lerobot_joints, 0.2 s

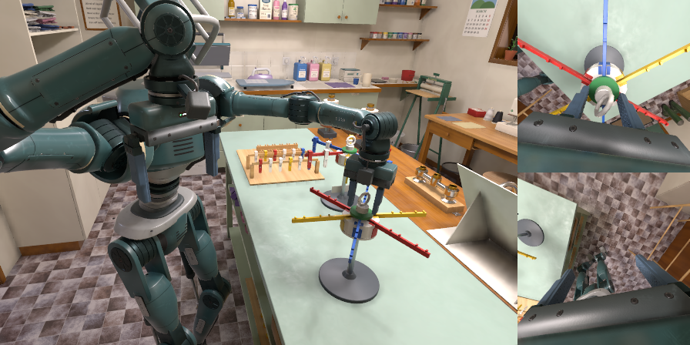R joints 148 69 -111 108 -59 116 -117, 331 -344 1291, -1 0 -100, -35 -94 0, 110. L joints 92 6 -83 49 -92 97 122, 588 47 1094, -1 0 -100, 98 -21 -1, 52. Torso joints 481. Base. Camera 602 -693 1511, -34 83 -44, 92 39 3
{"right_j1.pos": 147.9, "right_j2.pos": 69.2, "right_j3.pos": -110.8, "right_j4.pos": 108.4, "right_j5.pos": -59.0, "right_j6.pos": 115.6, "right_j7.pos": -116.8, "right_grip.pos": 100, "left_j1.pos": 92.0, "left_j2.pos": 5.6, "left_j3.pos": -83.4, "left_j4.pos": 49.5, "left_j5.pos": -92.5, "left_j6.pos": 96.5, "left_j7.pos": 121.5, "left_grip.pos": 47, "t1.pos": 481.3, "forward.pos": 0.0, "left.pos": 0.0, "turn_left.pos": 0.0}

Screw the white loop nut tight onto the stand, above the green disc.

{"right_j1.pos": 147.9, "right_j2.pos": 69.2, "right_j3.pos": -110.8, "right_j4.pos": 108.4, "right_j5.pos": -59.0, "right_j6.pos": 115.6, "right_j7.pos": -116.8, "right_grip.pos": 100, "left_j1.pos": 92.0, "left_j2.pos": 5.6, "left_j3.pos": -83.4, "left_j4.pos": 49.5, "left_j5.pos": -92.5, "left_j6.pos": 96.6, "left_j7.pos": 121.6, "left_grip.pos": 17, "t1.pos": 481.3, "forward.pos": 0.0, "left.pos": 0.0, "turn_left.pos": 0.0}
